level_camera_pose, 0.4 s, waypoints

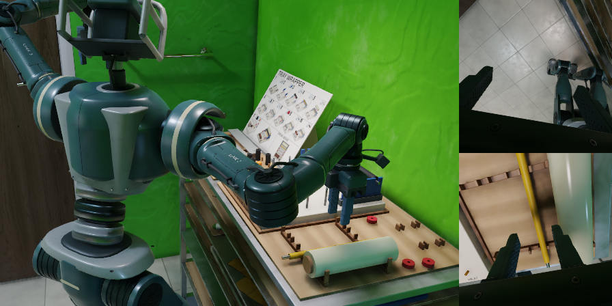R 267 519 933, 0 100 1, 32 0 -95, 44. L -448 312 1570, 0 100 0, 86 0 -51, 110. Base. Camera 640, 1 37 93, 100 -3 0
R567630483500600501532500405044 L388578642500600500586500449110 B500500500

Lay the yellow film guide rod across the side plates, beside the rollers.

R567652483500600500532500405026
